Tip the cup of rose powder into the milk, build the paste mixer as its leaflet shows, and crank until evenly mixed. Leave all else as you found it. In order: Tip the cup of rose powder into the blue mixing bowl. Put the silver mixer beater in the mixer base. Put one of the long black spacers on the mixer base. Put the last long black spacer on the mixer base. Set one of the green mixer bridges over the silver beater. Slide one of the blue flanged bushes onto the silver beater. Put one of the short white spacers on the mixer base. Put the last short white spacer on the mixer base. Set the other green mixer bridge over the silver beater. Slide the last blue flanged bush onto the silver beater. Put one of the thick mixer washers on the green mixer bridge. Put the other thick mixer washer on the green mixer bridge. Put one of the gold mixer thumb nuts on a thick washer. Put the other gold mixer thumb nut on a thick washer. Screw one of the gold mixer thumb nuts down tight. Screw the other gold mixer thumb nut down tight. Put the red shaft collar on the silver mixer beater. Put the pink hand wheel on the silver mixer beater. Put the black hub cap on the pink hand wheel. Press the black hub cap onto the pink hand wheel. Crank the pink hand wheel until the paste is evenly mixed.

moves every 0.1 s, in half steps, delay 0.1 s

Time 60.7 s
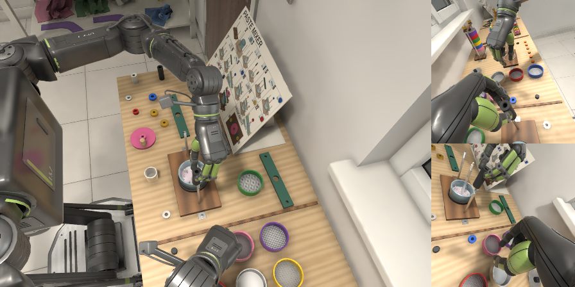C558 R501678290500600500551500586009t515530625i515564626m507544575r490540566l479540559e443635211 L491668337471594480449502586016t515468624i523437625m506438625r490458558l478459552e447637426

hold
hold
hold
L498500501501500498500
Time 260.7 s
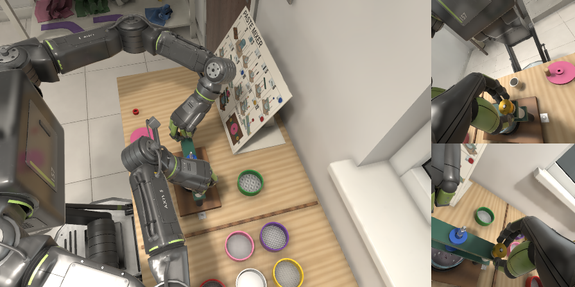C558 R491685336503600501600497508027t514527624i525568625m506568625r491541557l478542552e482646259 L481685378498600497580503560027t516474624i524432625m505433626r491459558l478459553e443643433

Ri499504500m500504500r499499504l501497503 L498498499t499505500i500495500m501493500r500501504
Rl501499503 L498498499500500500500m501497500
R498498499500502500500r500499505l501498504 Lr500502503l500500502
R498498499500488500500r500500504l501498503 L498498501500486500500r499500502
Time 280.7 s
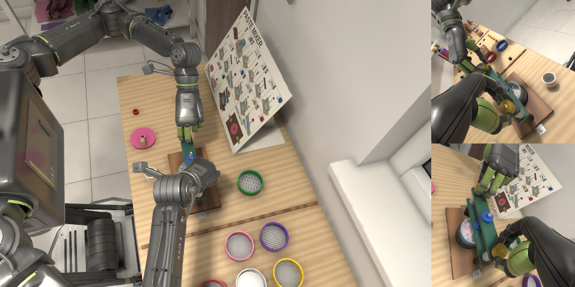C558 R491686336501600502555498583021t515529624i524565625m505565625r490543556l478542551e472643238 L481685378501600497503503600022t516472624i524435626m505436625r490457556l478458551e424643451

R496498501500602500500 L499500502502602501500
R496498501500598500500t501510498i499494499m500493498e542502590 L500500500502596501500t500490497i499506498m500505498e567492427
R496498501498584499500t500499500i500499500m500499500 L500498500501582498500t501500500i500500501m500501500
Rt500498500i500502500m500502500e520486549 Lt500502500i500498500m500498500
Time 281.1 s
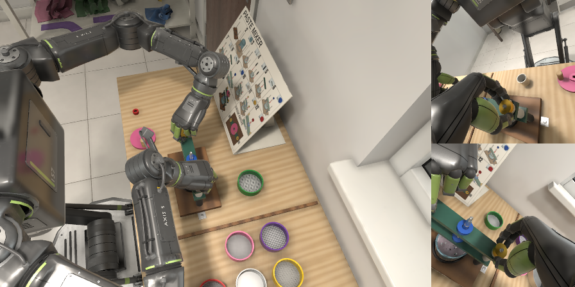C558 R491686336502600501598497519023t514528624i524565626m505565626r490543556l478542551e480649256 L481685378499600496573504569023t517472624i524433626m505435625r490457556l478458551e441644435

R496498499498484499500t500496500i500504500m500504500 L498498501502484501500t499504500i500497500m500496500
R499498498498436499500t501493500i500508500m500508500r500499502l500499501 L496500501504436501500t499507500i500493499m500493500r500501502l500501501
R498498499500408500500m500507500r500498506l501498505 L496498501502408501500t499506500i500493499m501492500r500504504l501502505e444502564
R498498499502402501500t500497500m501504499r500499504l500499503 L496496501500404500500i500496499m501496500r500501505l500501503
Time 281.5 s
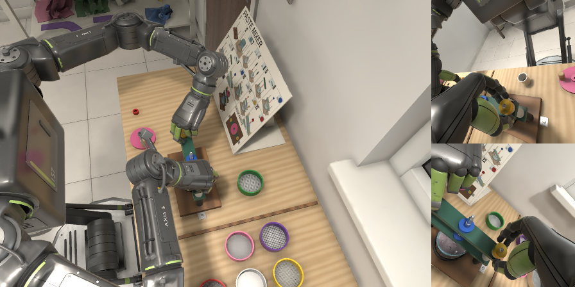C558 R491686336502600501584498554037t515521624i524573626m505573626r490542558l478541553e477646246 L481685378499600498542502591036t516478624i524427626m506428625r490459558l478459553e434644443

R501498498502408499500t500499500i499500499m501500499r500497504l501499505 L498498501498410499500i500500499r500501503l501502503
R501498498502414499500i499499500r500498504l501499504 L498500499498414499500i500501500r500499504l501502503e439490550
R502496499502418501500r500499505 L498498499500416500500
R502496501502418501500 L496496499500418500500r500499503
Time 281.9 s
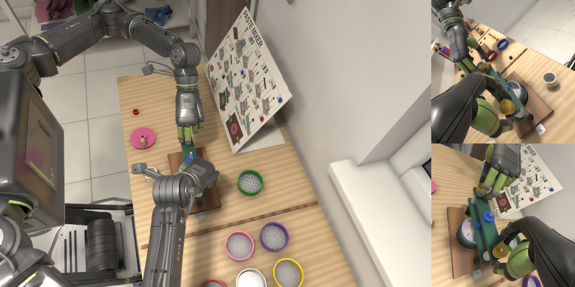C558 R491686336501600502540497592038t515520624i523573625m506573625r490540563l479540558e472645237 L481685378502600497485503599038t515480624i524426625m506426625r490459562l479462557e424643452

R500496500502420499500l500500501 L496496499498420499500r500500502l500500501
R500498500500420500500e519500530 L496498499498422499500l500500501
R500498500500420500500 L497500497500424500500r500501501e493512502
R498498501500416500500 L497498497502418501500r500501501l500499501e511546489
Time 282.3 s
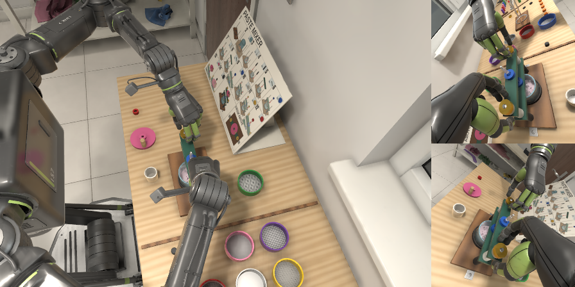C558 R491685336499600503473496596038t515520624i523573626m506573625r490540566l478539559e475645243 L480685378504600499427504568038t515480624i524427625m506427625r490459565l479462558e416640457

R498500501500408500500 L498498499500408500500
R499498502501402498500 L500498500499400498500
R498498499501398498500e533496594 L501498498500396500500
R498498499500404500500t500512500i500494499m500489500 L501498498500402500500t500489500i500511500m500512500
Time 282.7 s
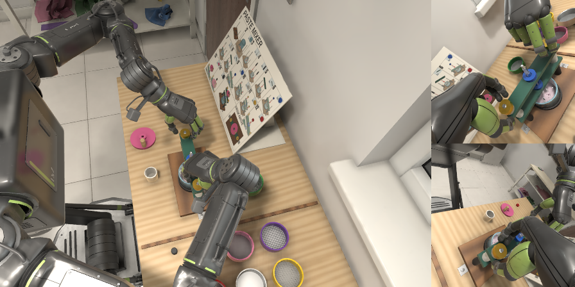C558 R491686336497600502415496553038t515520624i523573626m506573625r490540566l478539559e482646260 L480685378504600500400504501038t515480624i524427625m506427625r490460566l478461559e426647450

R498498499500418500500 L501496498502416501500
Rt500505500i500495500m500495500 L498498499502458501500t500498500i500502500m500501500e538490465
R498498499499518498500t500498500i500496501e498496485 L496498501502518501500t501494498i499501499m500501498
R497498497499566498500i500496500m500500499 L496498501502564501500t503485496i499504498m500505497r500500497l501500498
